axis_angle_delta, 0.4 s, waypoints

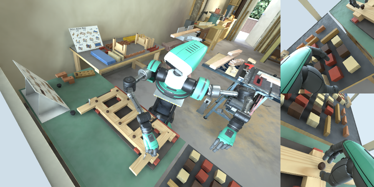R 647 50 84, 0 3 -100, 52 85 3, 26, tips 14 27 124, 24 67 125, 6 68 125, -10 41 60, -22 40 54. L 463 380 170, 1 1 -100, -96 28 -1, 67, tips 15 -6 124, 24 -88 125, 6 -88 125, -10 -40 66, -22 -39 60. Base. Camera 1078 53 849, -72 -24 -65, -44 89 16

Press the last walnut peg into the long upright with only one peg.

right position: 1.1 1.9 0.9; rotation: -0.98 -0.20 0.00 1.8; gripper: 3.0; thumb: 0.0 -0.2 0.0; index: 0.0 0.2 0.0; middle: 0.1 0.2 0.0; ring: 0.0 0.0 0.3; little: 0.0 -0.1 0.4
left position: 0.0 0.0 0.0; gripper: 6.7; thumb: 0.0 0.0 0.0; index: 0.0 0.0 0.0; middle: 0.0 0.0 0.0; little: 0.0 0.0 0.0
base: 0.0 0.0 0.0
